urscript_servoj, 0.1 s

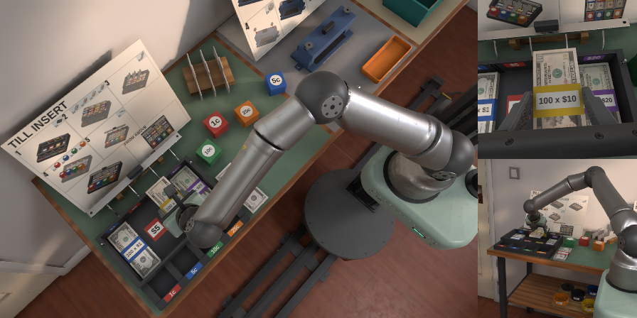R joints 58 57 48 88 -90 67 -66, 559 -411 91, 1 -62 -78, -100 -1 0, 66. Torso joints 521. Base. Camera 591 -143 1038, -24 -23 -94, -70 71 1
servoj([1.0091, 0.9888, 0.8319, 1.5341, -1.5687, 1.1634, -1.1482])
rq_move(102)
set_torso([0.521])
set_base([0.000, 0.000, 0.0000])

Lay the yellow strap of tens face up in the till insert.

servoj([1.0039, 0.9968, 0.8261, 1.5295, -1.5739, 1.1601, -1.1437])
rq_move(107)
